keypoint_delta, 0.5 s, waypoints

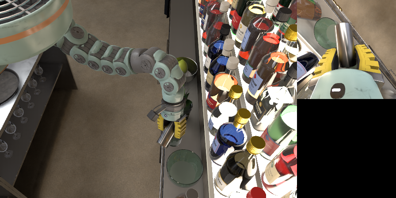R 81 716 427, 2 95 -32, -78 22 59, 37. Camera 2117, 0 79 61, 100 -1 0

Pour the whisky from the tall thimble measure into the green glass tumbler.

R508504511481491483492488469
